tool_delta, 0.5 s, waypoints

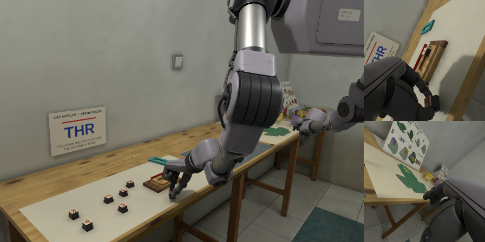R 657 388 1376, 17 91 38, 3 -39 92, 96, tips 15 -12 123, 26 105 124, 5 106 125, -16 106 122, -40 102 103. L -12 443 809, -37 93 -7, 46 11 -88, 5, tips 14 -30 124, 21 -58 126, 5 -44 68, -11 -40 60, -27 -37 54. Base. Camera 478, 1 24 97, 100 -5 0

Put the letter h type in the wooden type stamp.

R500500500 L491451456484496476495t503485496i499514494m500500496r500499497l500499498 B500500500
